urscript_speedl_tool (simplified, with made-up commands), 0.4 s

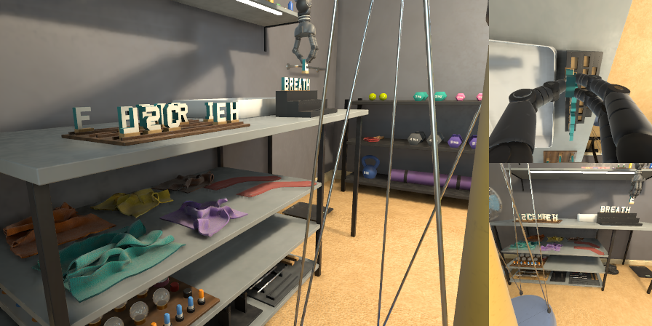R 319 -169 1751, 5 100 -4, 84 -6 -54, 11, tips 0 -18 176, 15 16 178, -15 15 178. Base. Camera 906, 0 21 98, 100 2 0

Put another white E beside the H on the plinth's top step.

speedl(in_tool([0.028, 0.040, 0.158, -0.01, -0.01, -0.02]), a=5)
rq_move(255)
set_thumb([0.000, 0.000, 0.000])
set_index([0.000, 0.000, 0.000])
set_middle([0.000, 0.000, 0.000])
set_base([0.000, 0.000, 0.000])
